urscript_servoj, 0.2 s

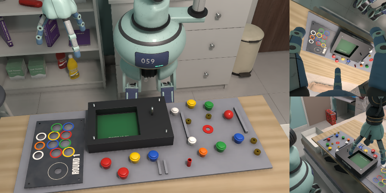R joints 45 7 110 6 59 -137, 297 -286 1088, 0 0 -100, 0 100 0, 142, tips 0 -82 147, 71 41 147, -71 41 147. Torso joints 283. Base. Camera 1059 -87 1583, -71 4 -70, 5 100 1
servoj([0.7769, 0.1138, 1.9114, 0.1064, 1.0259, -2.3990])
rq_move(0)
set_thumb([0.000, -0.082, 0.147])
set_index([0.071, 0.041, 0.147])
set_middle([-0.071, 0.041, 0.147])
set_torso([0.283])
set_base([0.000, 0.000, 0.0000])

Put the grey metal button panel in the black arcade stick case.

servoj([0.7720, 0.1237, 1.8991, 0.1057, 1.0280, -2.2758])
rq_move(22)
set_thumb([0.000, -0.071, 0.147])
set_index([0.062, 0.035, 0.147])
set_middle([-0.062, 0.035, 0.147])
